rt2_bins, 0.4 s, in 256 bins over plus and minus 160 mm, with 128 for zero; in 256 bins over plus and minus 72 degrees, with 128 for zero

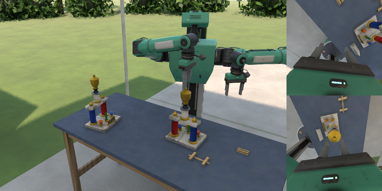R 626 45 392, 1 0 -100, 94 -34 0, 37. L 460 297 272, 0 -1 -100, 38 -93 1, 72. Base. Camera 1863 218 869, -86 -29 -42, -31 95 -3

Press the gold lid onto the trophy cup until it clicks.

0 109 107 157 128 128 128 117 128 128 128 128 128 128 89 128 128 128
